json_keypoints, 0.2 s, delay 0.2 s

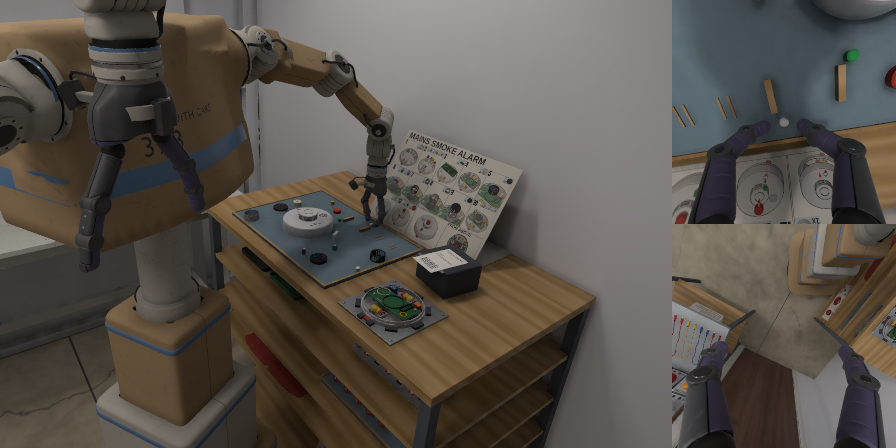R 291 -287 464, 0 0 -100, 0 100 0, 126, tips 0 -74 146, 0 74 147. L 180 676 32, 0 -1 -100, -81 58 0, 30, tips 0 23 146, 0 -23 146. Base. Camera 657 -624 707, -37 81 -45, 90 44 5
{"right": {"points": [291.2, -286.8, 584.1, 290.8, -359.9, 464.0, 291.1, -213.8, 464.1], "thumb": [0.0, -74.4, 146.1], "index": [0.0, 73.7, 146.7]}, "left": {"points": [179.9, 677.3, 152.3, 159.4, 690.6, 32.2, 199.8, 661.6, 32.4], "thumb": [0.0, 23.0, 145.9], "index": [0.0, -23.3, 146.5]}, "base": [0.0, 0.0, 0.000]}

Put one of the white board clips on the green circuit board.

{"right": {"points": [291.2, -287.1, 584.1, 290.8, -360.1, 464.0, 291.1, -214.0, 464.1], "index": [0.0, 73.6, 146.8]}, "left": {"points": [179.8, 676.7, 141.8, 165.1, 686.1, 21.8, 194.0, 665.4, 21.9], "thumb": [0.0, 15.9, 145.8], "index": [0.0, -15.3, 146.5]}, "base": [0.1, 0.1, 0.000]}
